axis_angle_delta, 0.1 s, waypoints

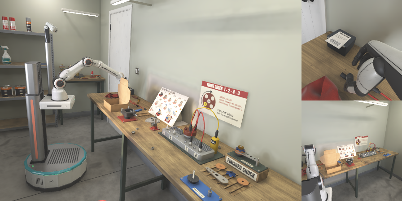R 762 352 65, -15 29 -94, 88 47 0, 17, tips 25 40 155, 24 94 157, 9 62 106, -14 57 94, -30 55 85. Base. Camera 466 -2117 681, 25 93 -27, 97 -24 8

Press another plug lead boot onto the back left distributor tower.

position: -0.3 -0.3 -1.7; rotation: 0.84 0.42 0.34 3.0; thumb: 0.0 0.0 0.0; index: 0.0 0.0 0.0; middle: 0.0 0.0 0.0; ring: 0.1 -0.1 0.1; little: 0.0 0.0 0.0
base: 0.0 0.0 0.0
